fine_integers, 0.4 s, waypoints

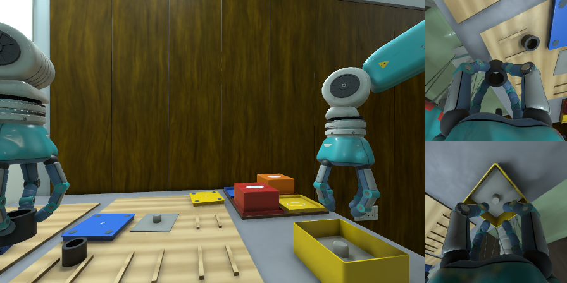R 475 -243 124, -1 3 -100, -99 -14 1, 36, tips 0 -25 123, 24 0 123, 0 25 123, -25 0 123. L 390 268 138, 1 -1 -100, 87 49 0, 32, tips 0 22 122, 22 0 122, 0 -23 122, -23 0 122. Base. Head 0 0. Camera 168 0 242, 100 0 0, 0 -100 0
47504,-24349,12371,-23565,20490,493,3621,0,-2491,12283,2449,0,12295,0,2470,12294,-2461,0,12291,39000,26794,13842,15766,27080,-35,3160,0,2200,12238,2236,0,12220,0,-2300,12215,-2277,0,12231,0,0,0,11,16

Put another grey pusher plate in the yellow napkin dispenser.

47455,-24452,12356,-23524,20627,395,3510,0,-2408,12250,2461,0,12290,0,2433,12319,-2487,0,12340,38987,26659,13844,15768,27082,-35,1700,0,810,11557,144,100,11219,0,-12,11026,-172,100,11228,-2750,608,-810,89,110
